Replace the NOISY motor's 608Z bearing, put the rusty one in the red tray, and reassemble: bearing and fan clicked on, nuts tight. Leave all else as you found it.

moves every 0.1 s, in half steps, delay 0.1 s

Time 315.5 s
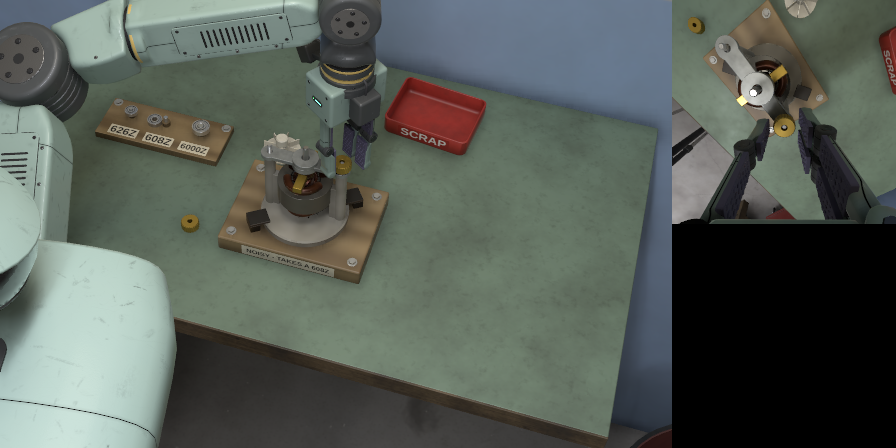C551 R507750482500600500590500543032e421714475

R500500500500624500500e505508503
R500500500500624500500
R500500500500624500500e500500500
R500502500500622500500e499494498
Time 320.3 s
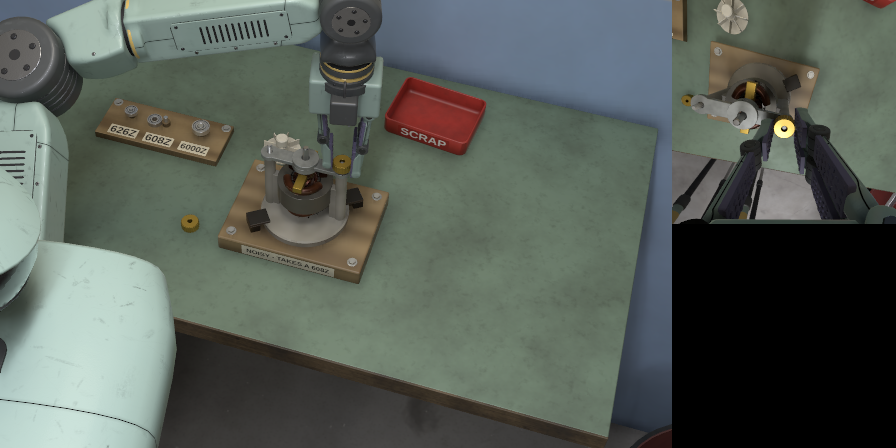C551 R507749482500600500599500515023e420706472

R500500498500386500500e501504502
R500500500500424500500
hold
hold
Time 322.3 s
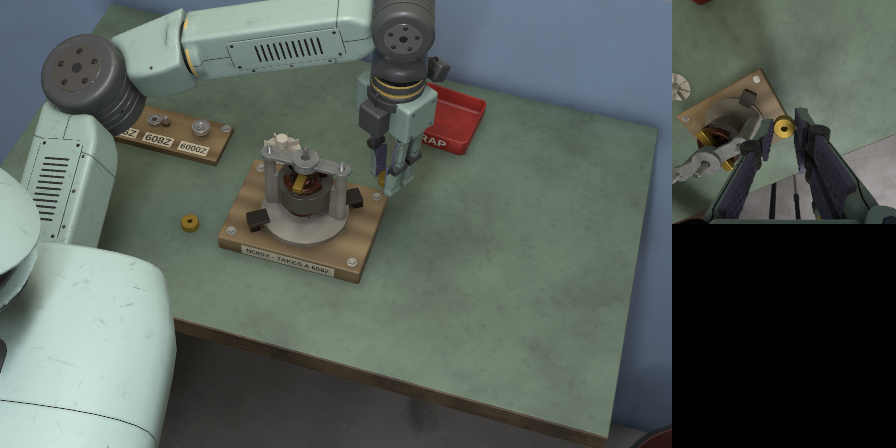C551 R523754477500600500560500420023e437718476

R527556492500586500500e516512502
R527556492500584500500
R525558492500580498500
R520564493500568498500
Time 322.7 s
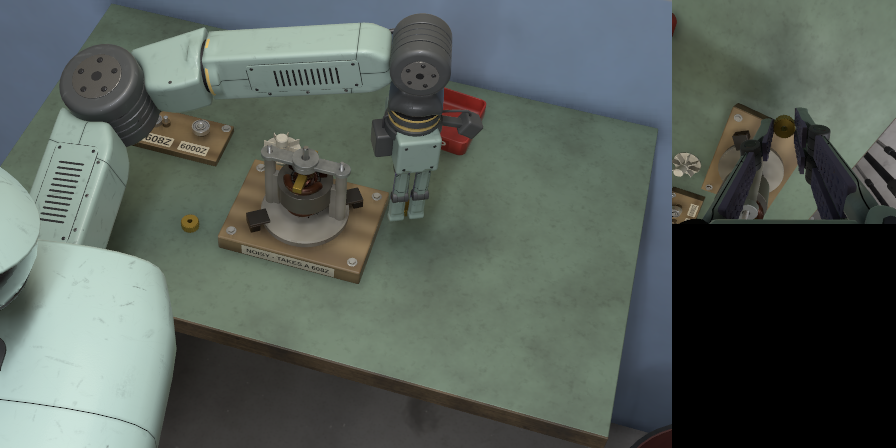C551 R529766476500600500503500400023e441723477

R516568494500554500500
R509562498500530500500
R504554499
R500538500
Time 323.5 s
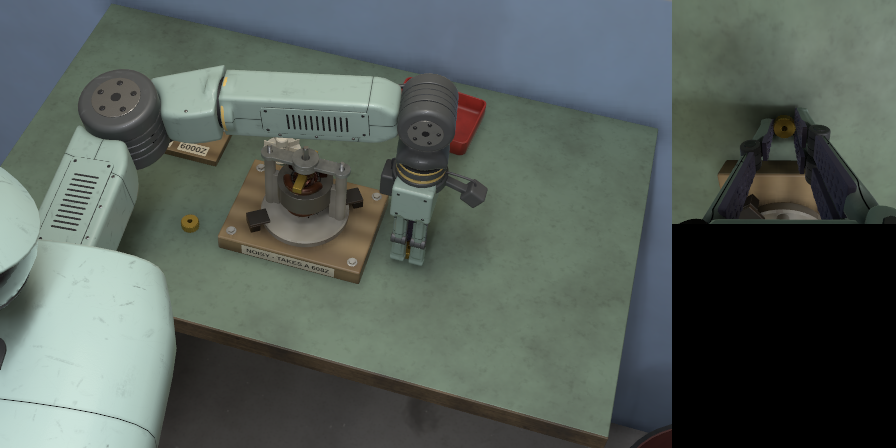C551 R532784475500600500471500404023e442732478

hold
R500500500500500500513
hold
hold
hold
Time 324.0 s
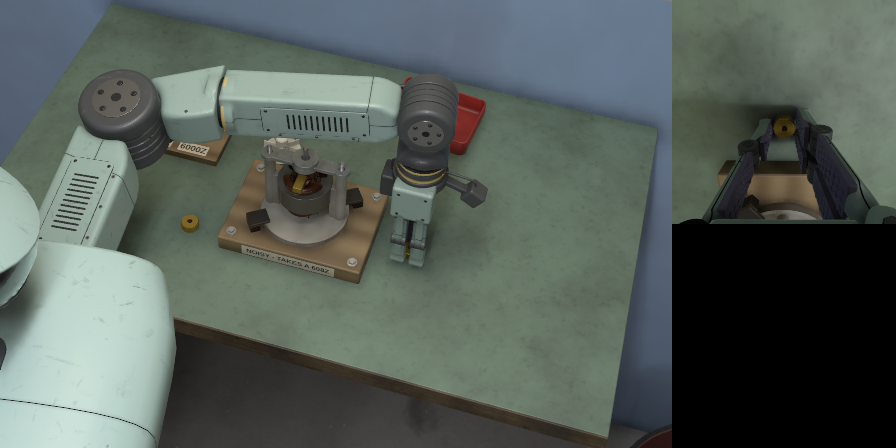C551 R532784475500600500471500404029e442732478

hold
hold
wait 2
R500480500500500498507
R498460500503500495500
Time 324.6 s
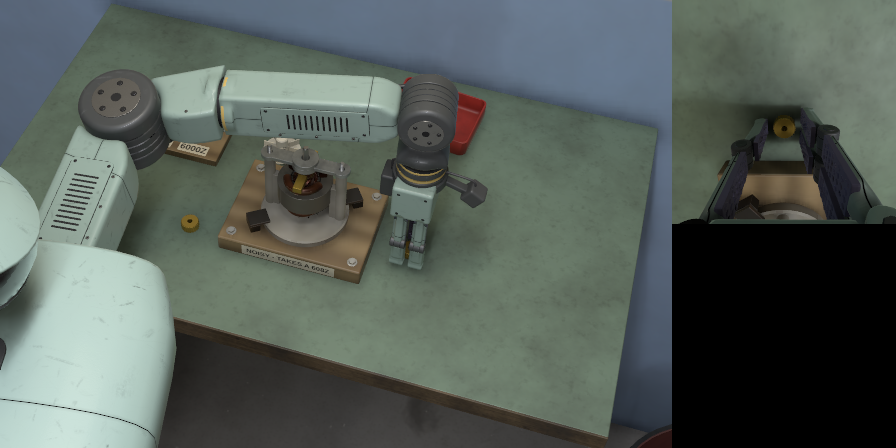C551 R532783475500600500471500404036e442732478

R492436500511500488500
R483424502517500482500
R474418504522500477500
R466422506523500475500
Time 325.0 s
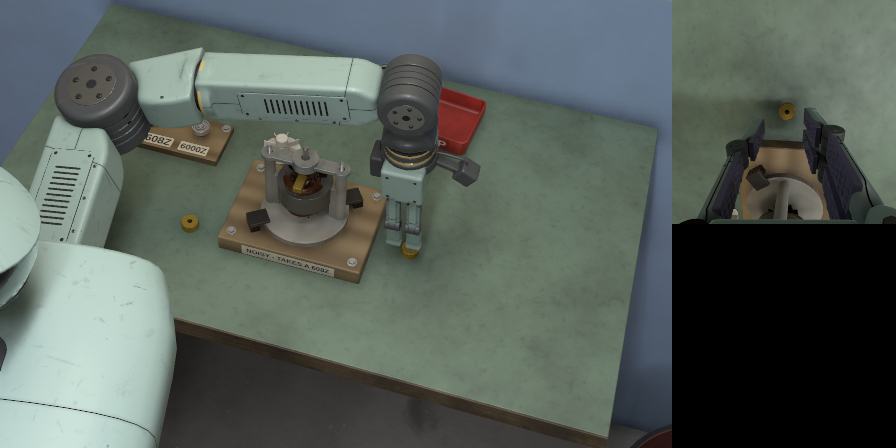C551 R529768475512599511472514405043e433724478

R461424507525500473500e420474496
R461426509525500473500
R461428509525500475500
R459434508520500478500
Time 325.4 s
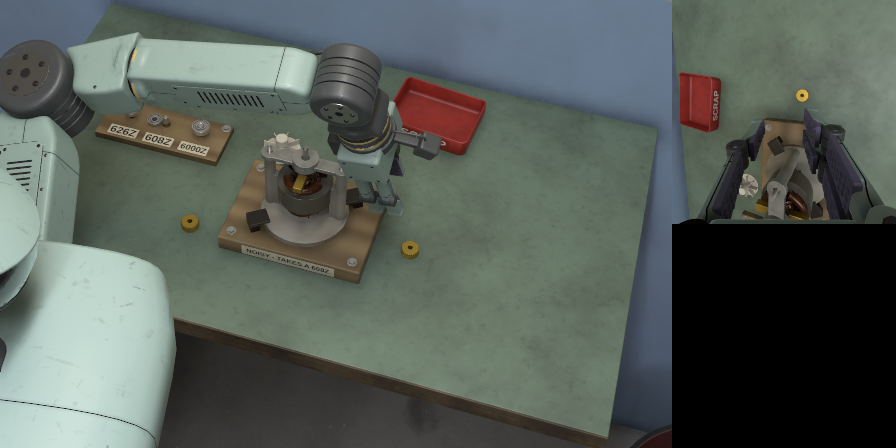C551 R522755476528592527476533409043e420720477

R447440513514500487500
R432450522504500499500
R423466526495498513500
R425484526484498523500
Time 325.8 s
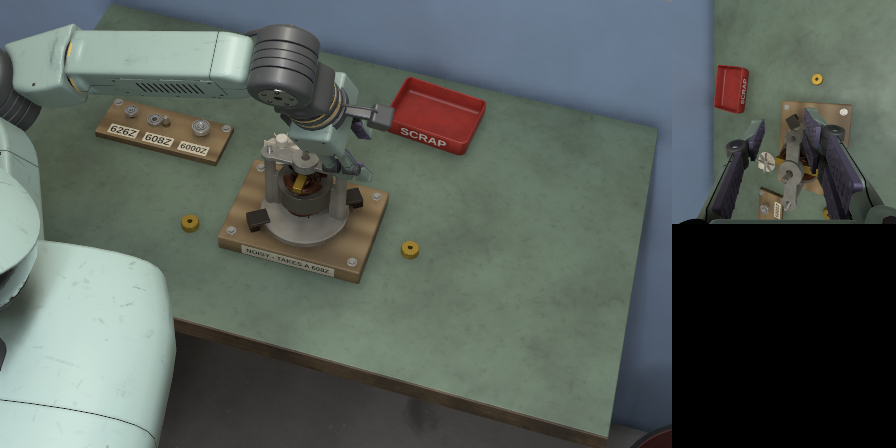C551 R507742480532589533478541411043e403716473

R436496525479498528500
R447504524476500531500
R467508516474500529500
R483512510473500526500
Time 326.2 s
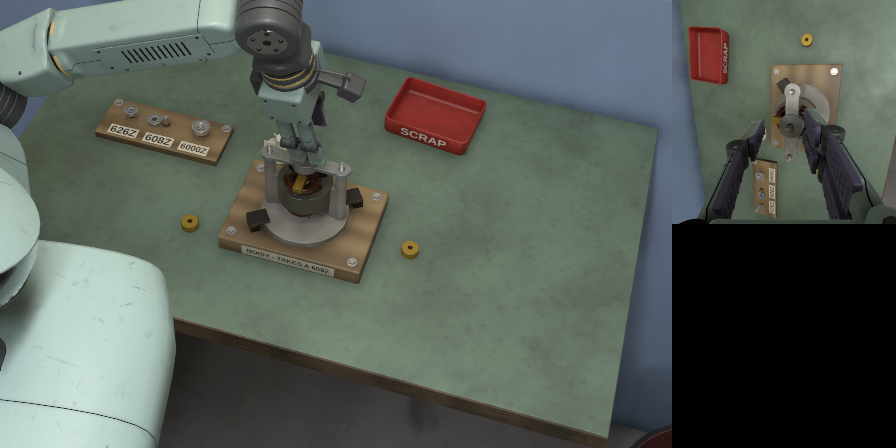C551 R496742485514597518472521406043e403714473

R494518507476500521500
R499522504479500517500
R501524502484500513500
R502526500490500508500e514502503
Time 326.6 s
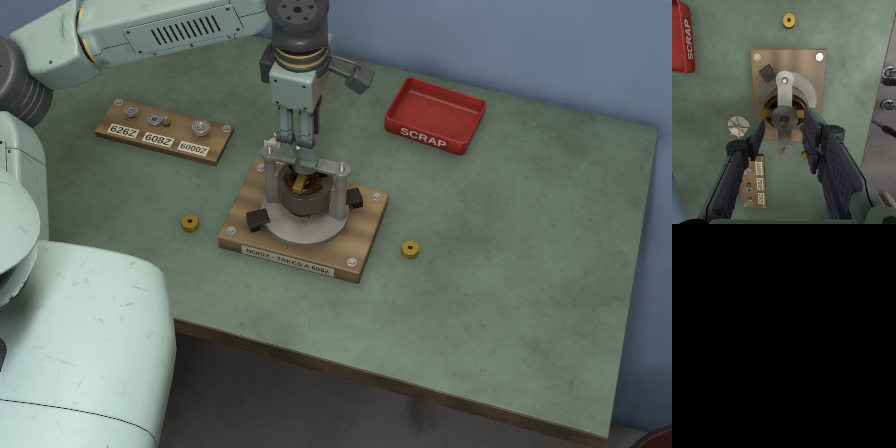C551 R496746485503600503471504404043e409715474

R500528500495498505500e500496498
R500528500e495492497
R500526502500500500500e492500498
R500522502
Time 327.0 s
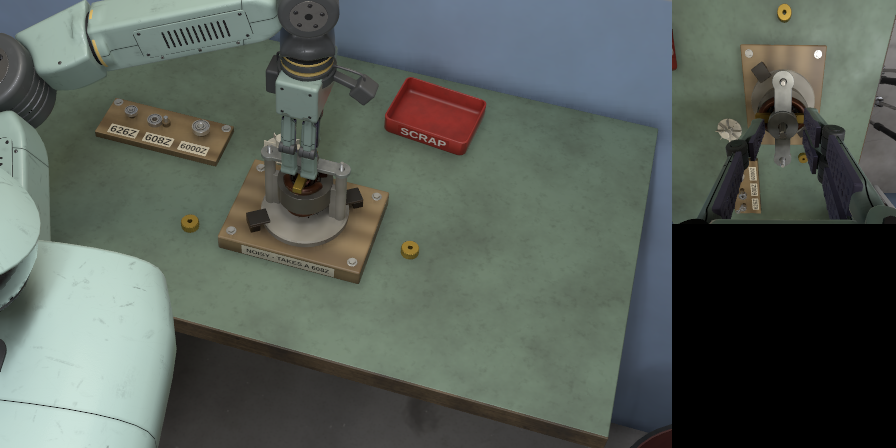C551 R496752486500600500471500404043e409714474

R500516500
hold
hold
hold
R500500500500500500483
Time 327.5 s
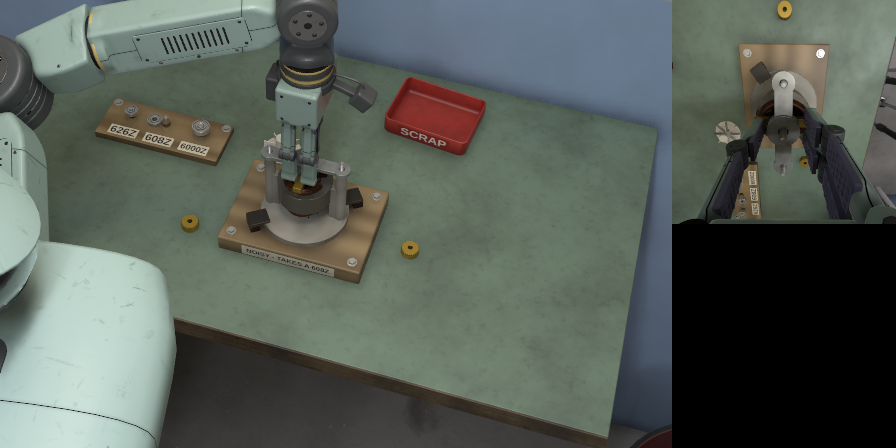C551 R496754486500600500471500404043e409715474

hold
hold
hold
hold
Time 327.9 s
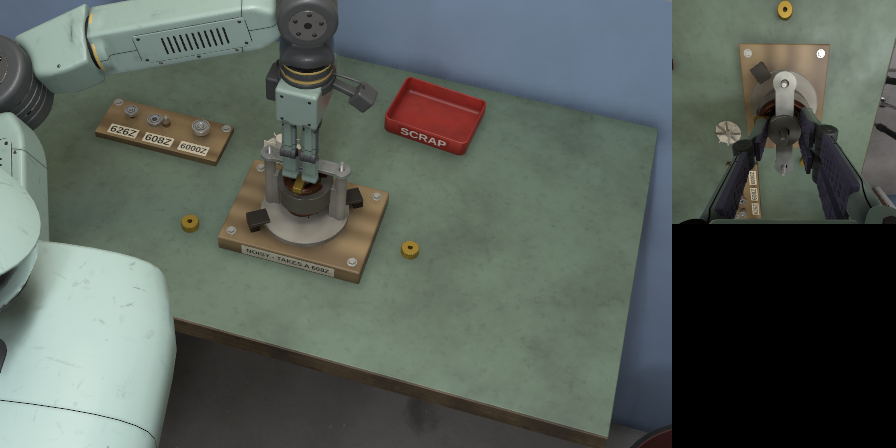C551 R496754486500600500471500404033e409715474

hold
R500500500500500500492
hold
hold
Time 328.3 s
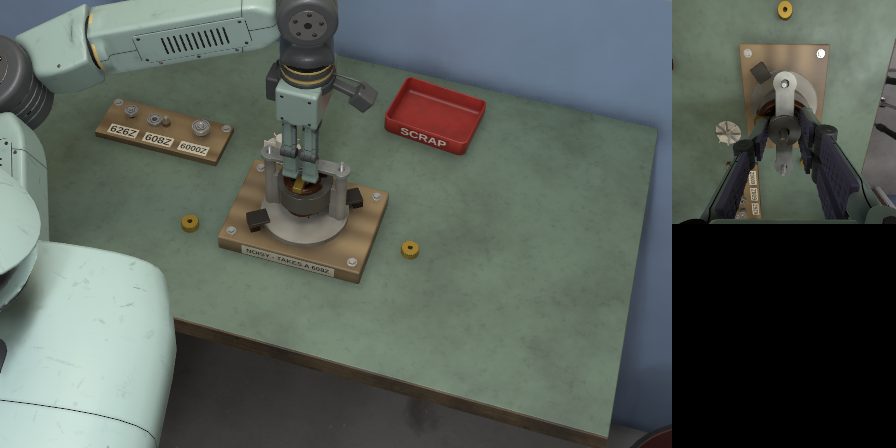C551 R496754486500600500471500404033e409715474

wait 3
R500482500
R500464500
R500452498
R500454498
R502460492
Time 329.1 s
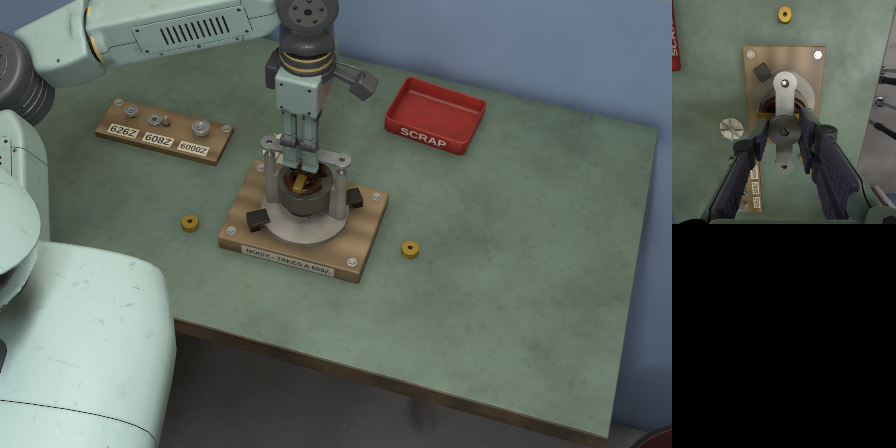C551 R496747485500600500471500404033e410711473

R505464479
R510480451
R517502426
R521532417
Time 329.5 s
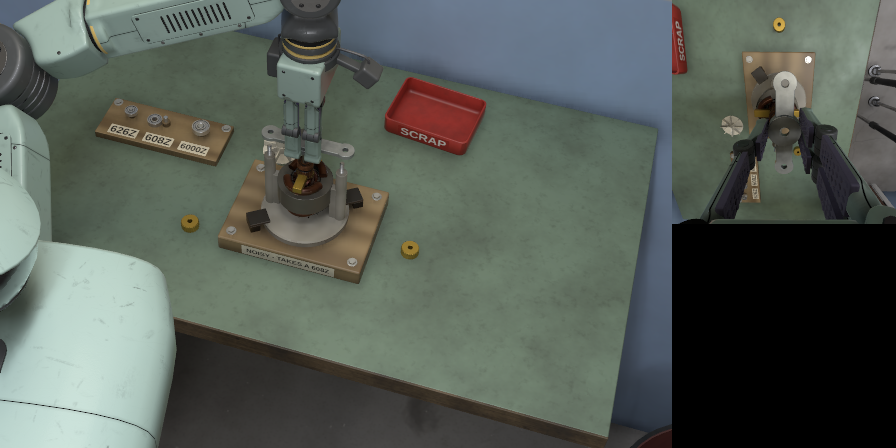C551 R497741478500600500471500404033e412708472

R521556417
R519578424
R517588434
R515592442
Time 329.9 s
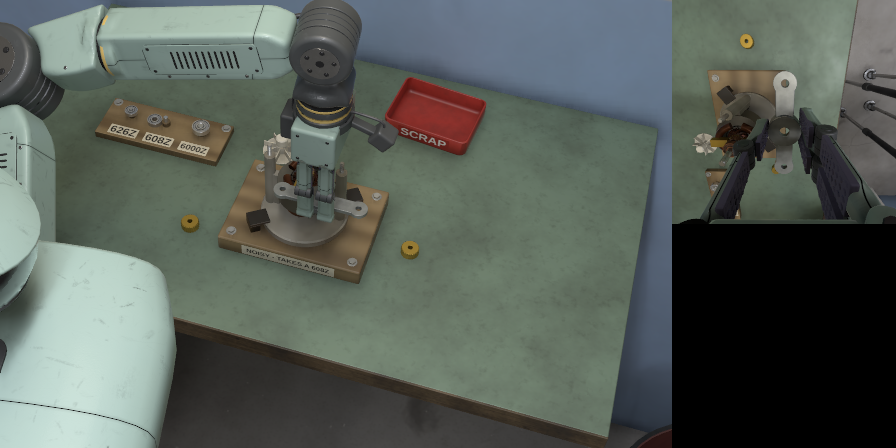C551 R501751464500600501471501404033e414710473

R512592445
R510594453
R508586467
R505572481
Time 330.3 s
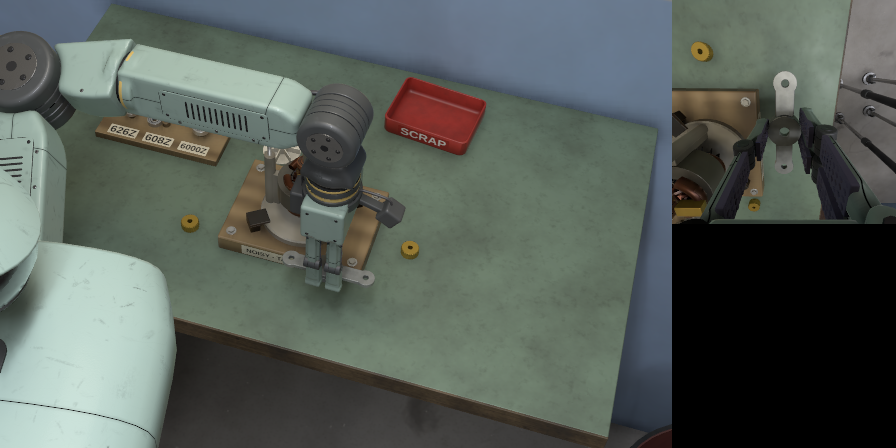C551 R504771453500600501471500404033e417716475

R502558492
R500542500
R500528500
R500512500
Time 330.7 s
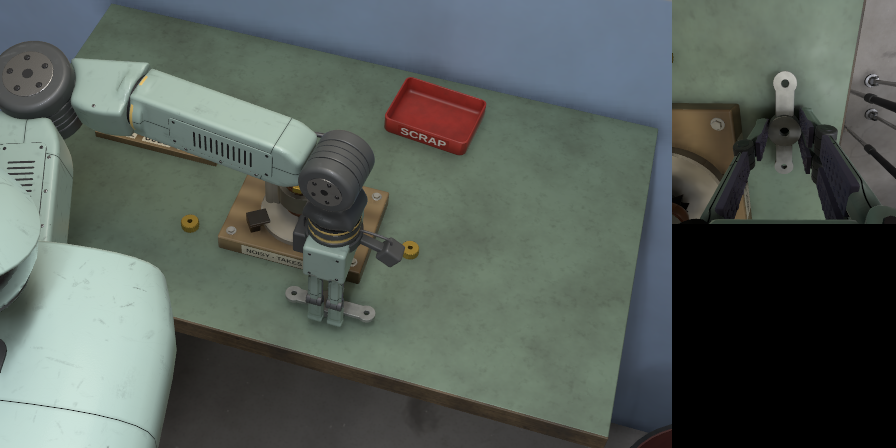C551 R505784450500600500471500404033e419721477

R500504500
hold
hold
R500500502500500500513
hold
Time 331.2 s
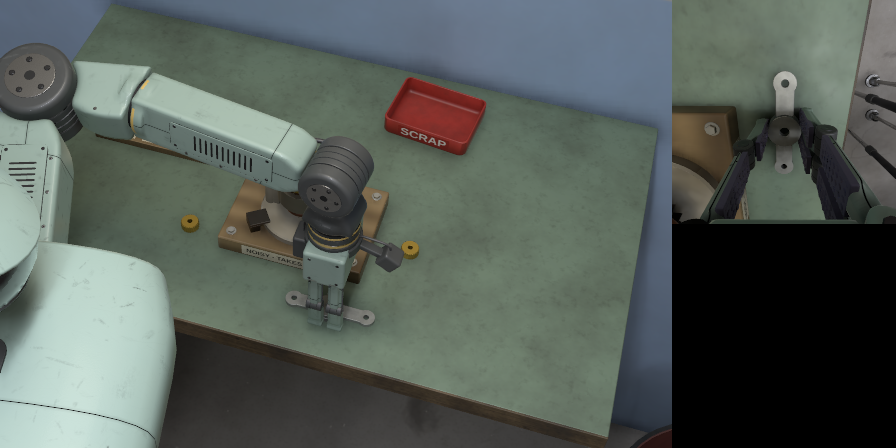C551 R505785450500600500471500404033e419722477

hold
hold
hold
hold
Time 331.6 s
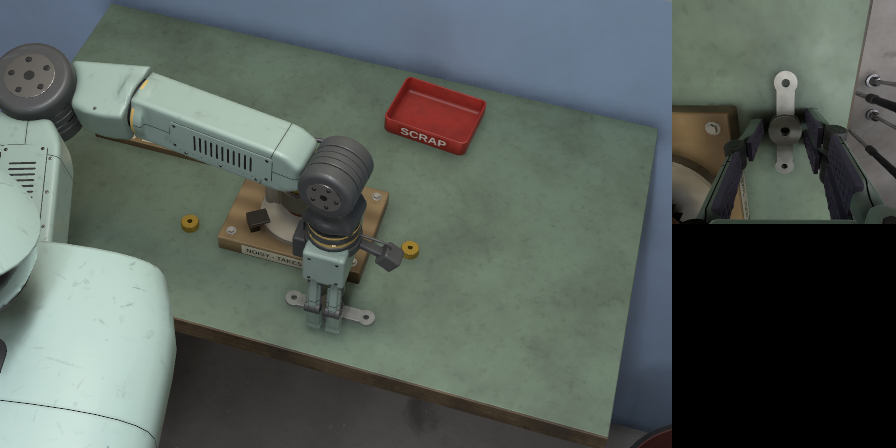C551 R505785450500600500471500404046e418722477

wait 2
R500480500500500498485
R500458500503500497500
R497434505509500490500
R493420513515500483500e460468486
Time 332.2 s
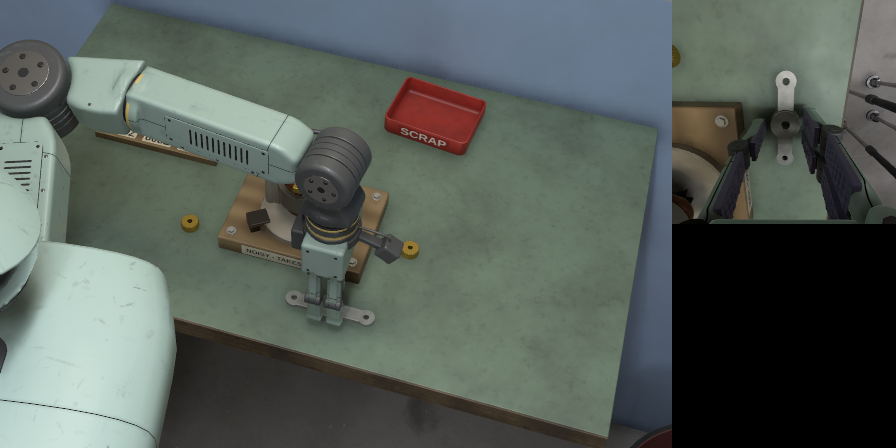C551 R505777451504600503471504404033e416718476

R487416526522500479500e444470484
R486416538527500476500
R484420546527500474500
R484422547527500474500
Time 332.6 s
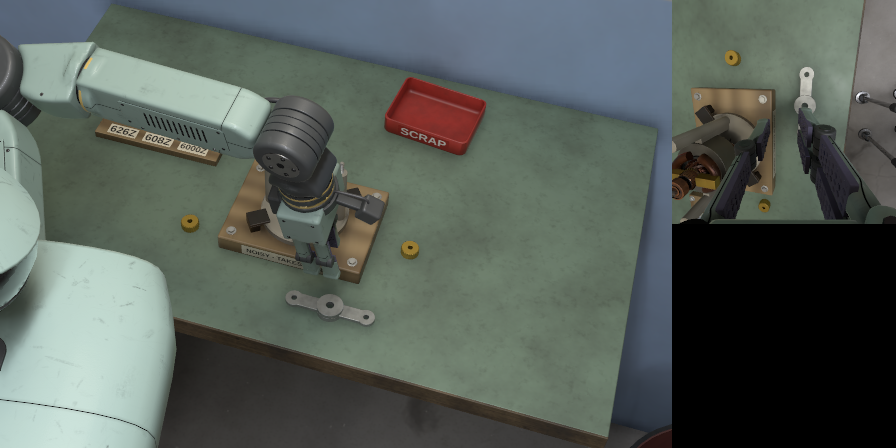C551 R502760458520596520474525407031e404712472

R484428547524500477500
R485434550521500481500
R485442560513498491500
R485456568501498502500
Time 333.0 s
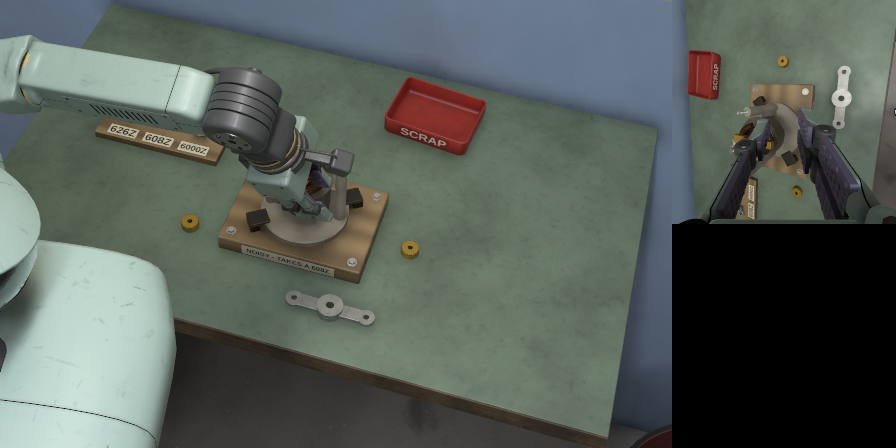C551 R499747466532589533478541411031e394711469

R488472571492500515500
R489488567484500523500
R492500556481498526500
R495508544483498527500
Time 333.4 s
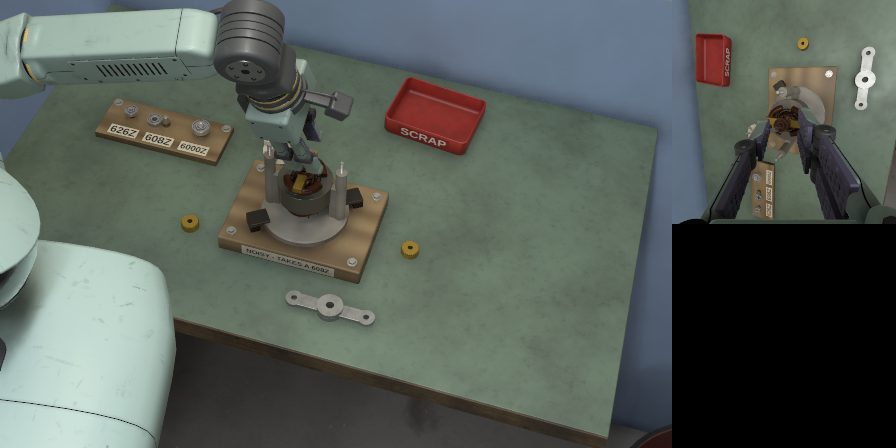C551 R496742481522594526474531409031e395710468

R498516524488498524500
R499524510491498518500
R501528502495498511500
R502530500499500506500
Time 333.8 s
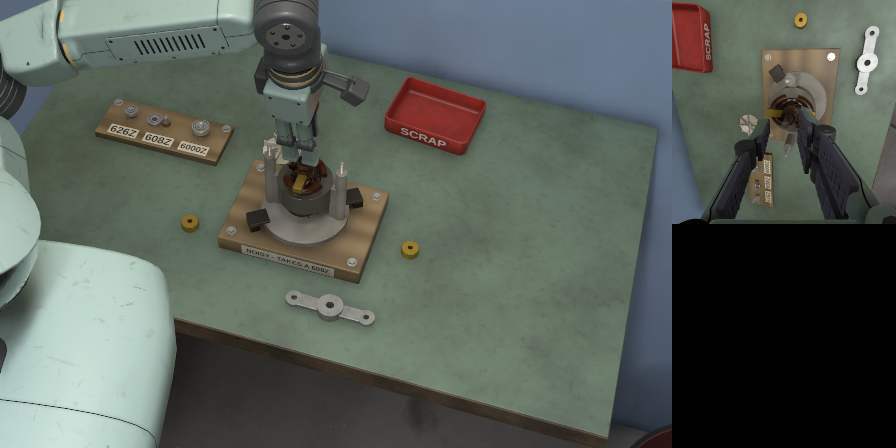C551 R496747485506598517472518406031e404708470

R500528500
R500528498
R500526500
R500524500
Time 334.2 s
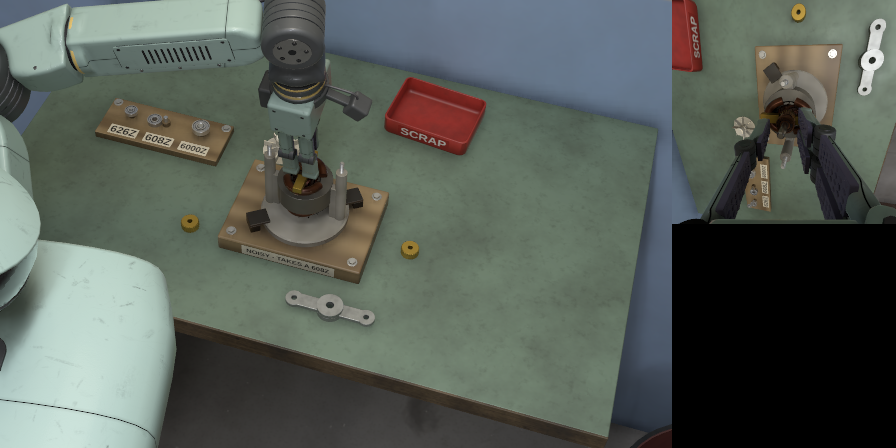C551 R496752485505598517471518406031e404710471

R500514500
hold
R500500500
hold
R500500500500500500469
hold
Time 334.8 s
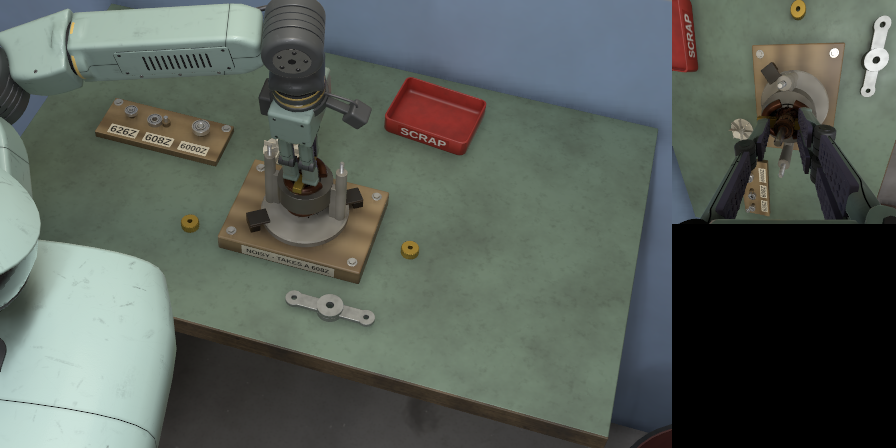C551 R496755485506598517471518406031e404711472

hold
hold
hold
hold
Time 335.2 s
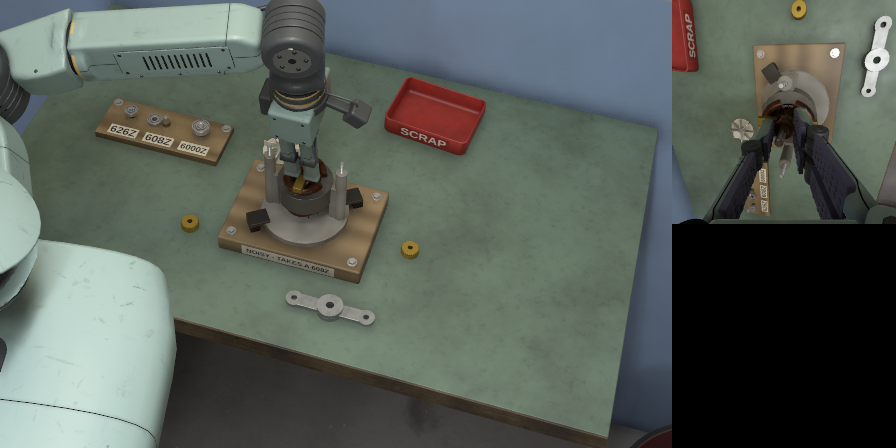C551 R496755485506598517471518406021e404711472

hold
hold
hold
hold
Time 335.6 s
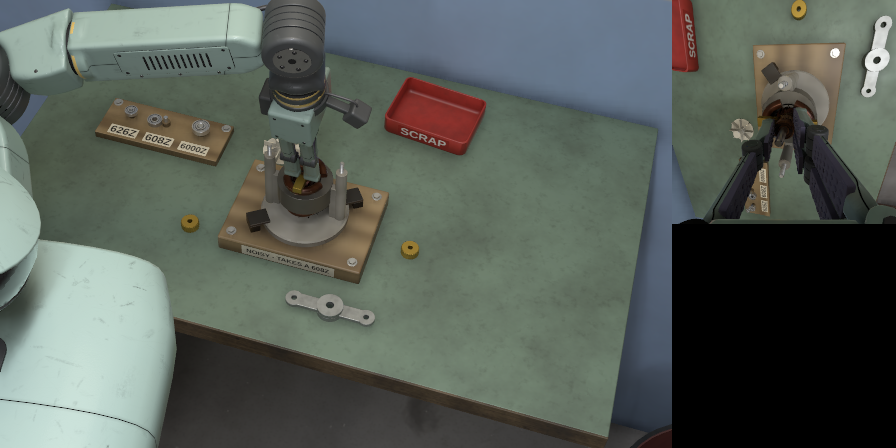C551 R496755485506598517471518406020e404711472

R499492498
R499484498
R499474498
R499466498
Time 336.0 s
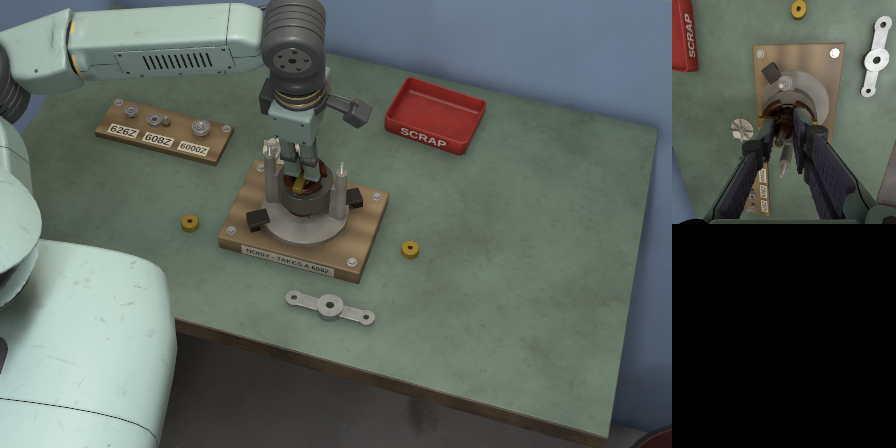C551 R496755485505598517471518406020e404711472

R499462498
R499472498500500502500
R499466498
R499466498
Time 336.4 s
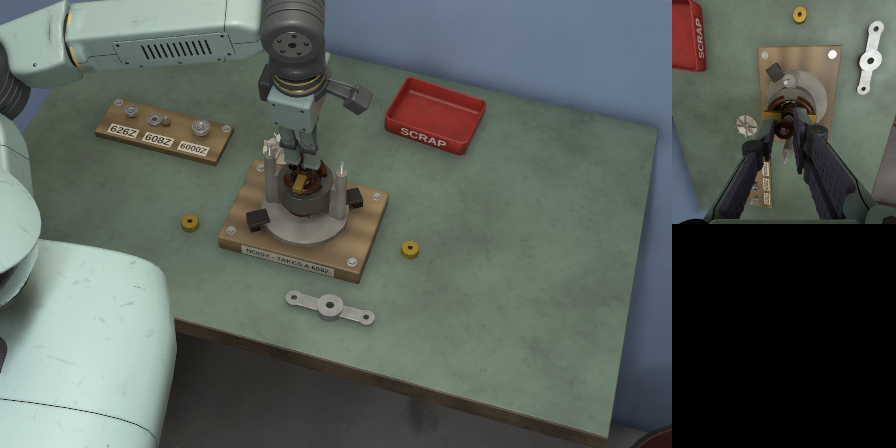C551 R496747485505598517471518406020e405708470

R500478500
hold
hold
hold
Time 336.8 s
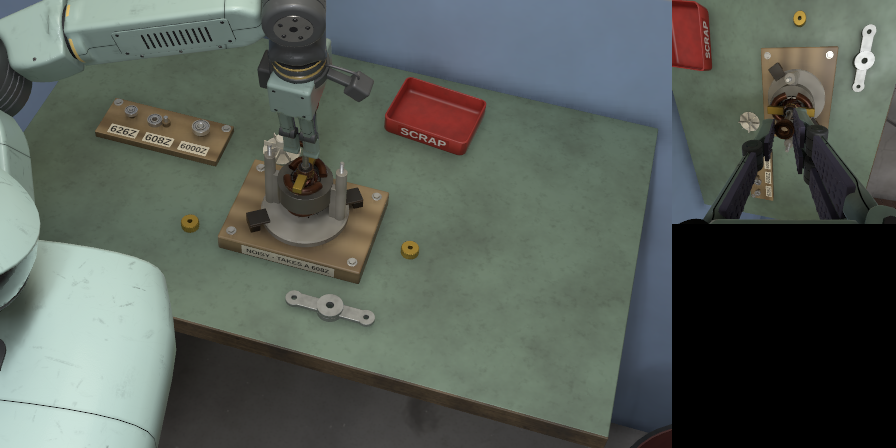C551 R496743485505598517471518406020e405706470

R503484503500496498500e506500501
R512470511501492496500
R531470533502480492500
R548482554503466486500
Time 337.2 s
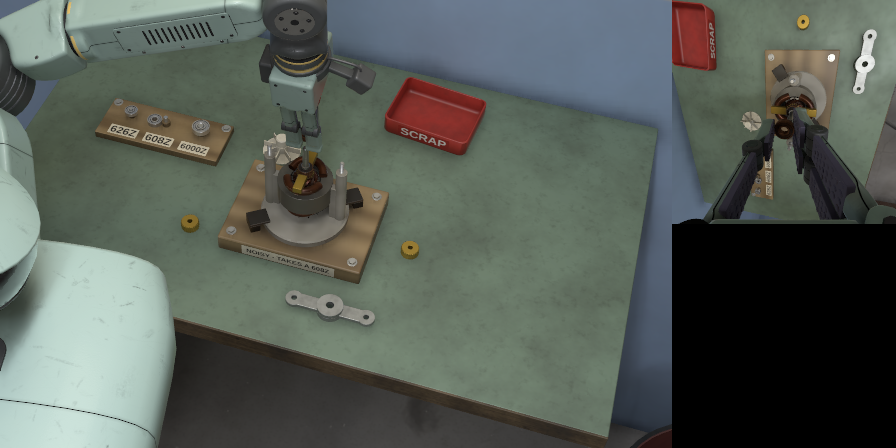C551 R497740487506598517476518405020e408705470

R565494570504456483500
R571506576505452479500e554520516
R573522576504452476500e556542525
R573536576502452476500e552544522
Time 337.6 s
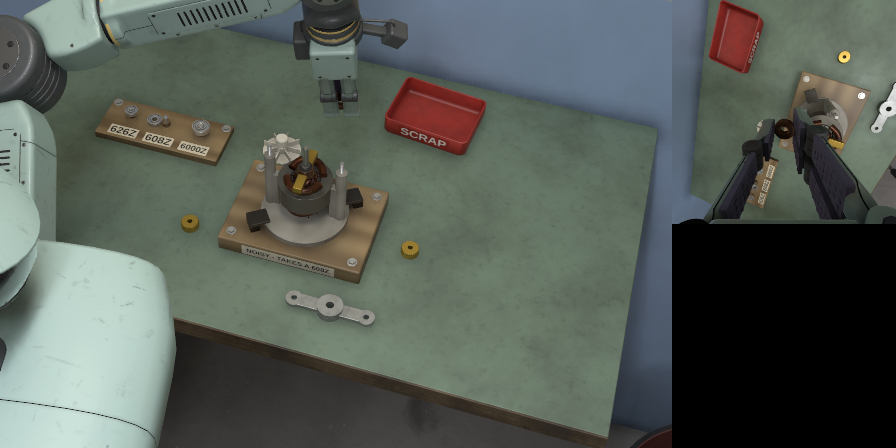C551 R508738499511597522504521402020e417706471

R571546578502452476500e549540517
R570550575502454476500e547534512
R571554576501454473500e549536510
R571554576501454473500e552536507
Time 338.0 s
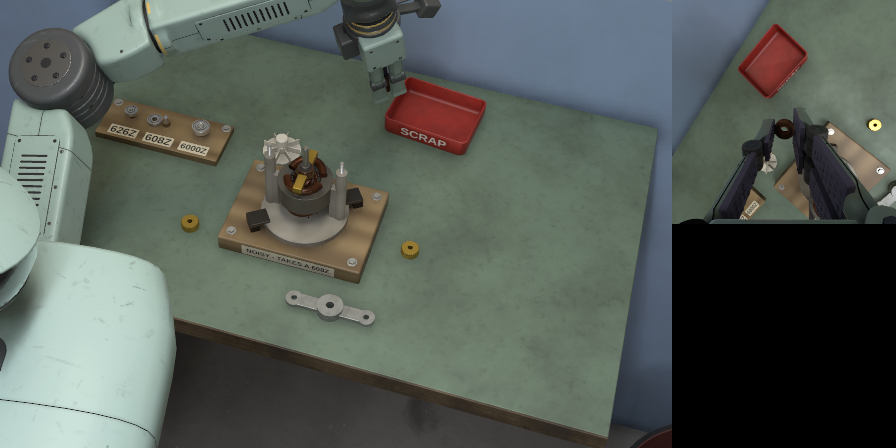C551 R523747515518595527539518410020e428714475

R568556573499454473500e554542508
R565556568498458475500
R554562557500466477500
R541562543500476484500
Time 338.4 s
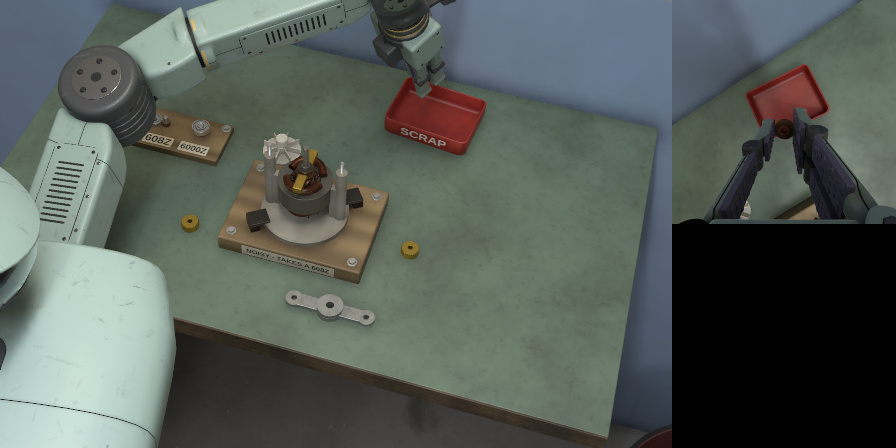C551 R538760531526591533570506429020e442724477

R526552529499484487500
R516540517500490492500
R507522506
R502508500500498500500
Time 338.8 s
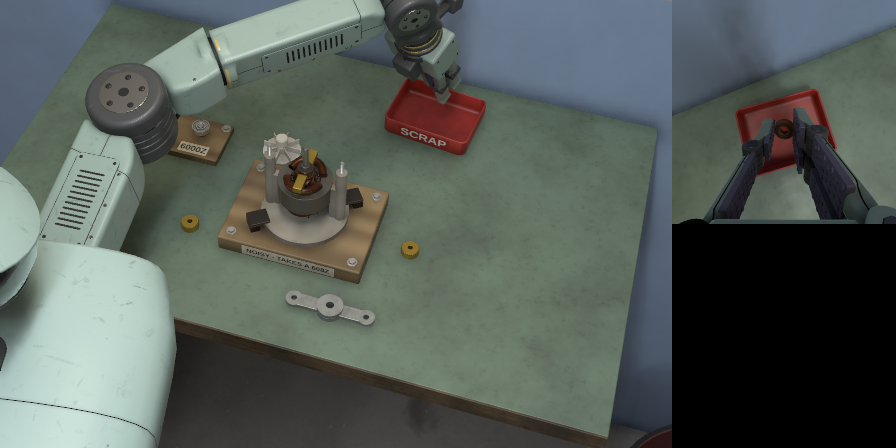C551 R543770537529589535577500437020e445729477

hold
hold
R500516500
R500534500
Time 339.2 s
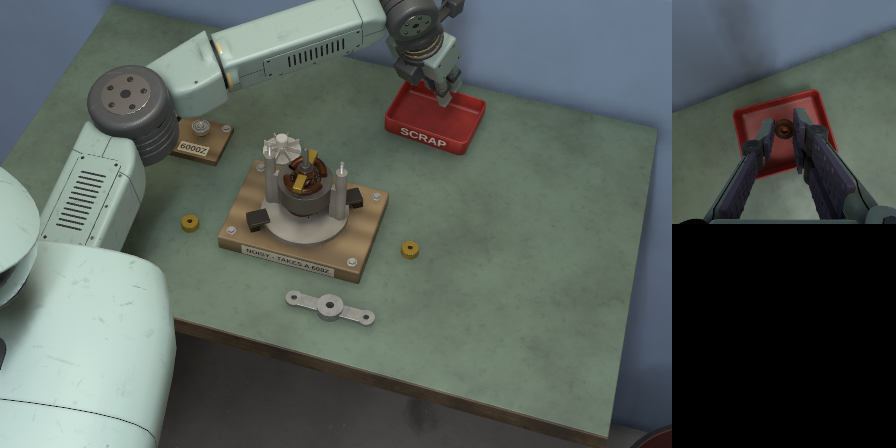C551 R543770537529589535578500437020e445729477

R500546500
R500548500
R500542500
R500532500
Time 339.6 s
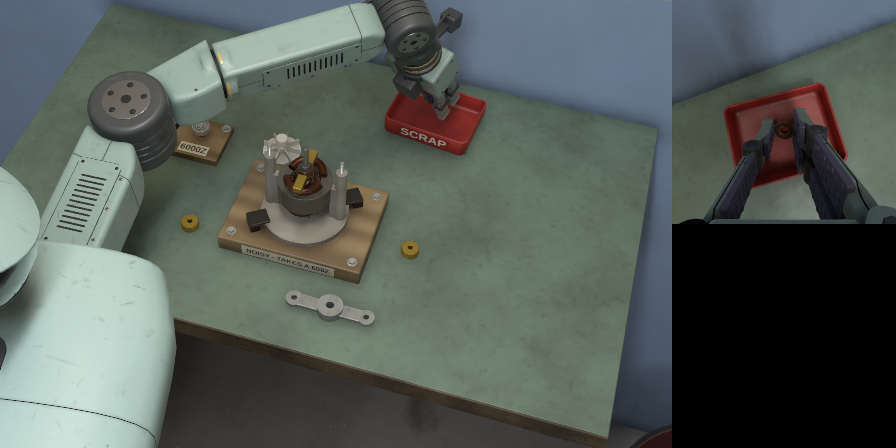C551 R543779537528589535578500437020e444734478

R500518500
hold
hold
R500500500500500500514
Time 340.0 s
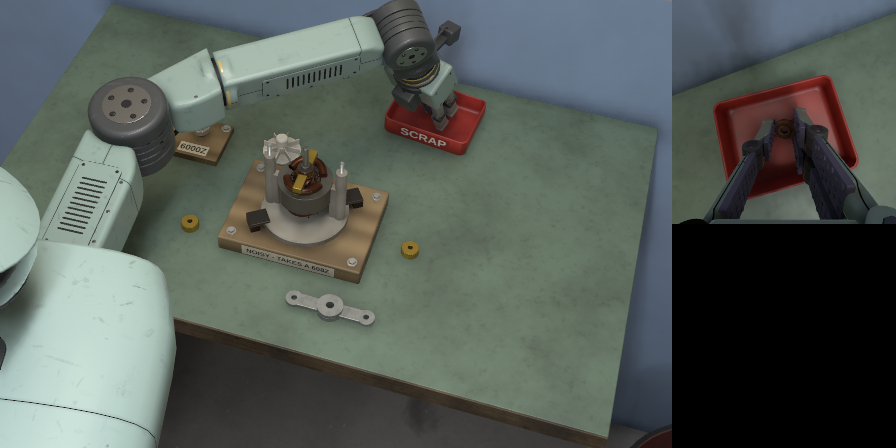C551 R543782537529589535578500437020e444735478

hold
hold
hold
hold
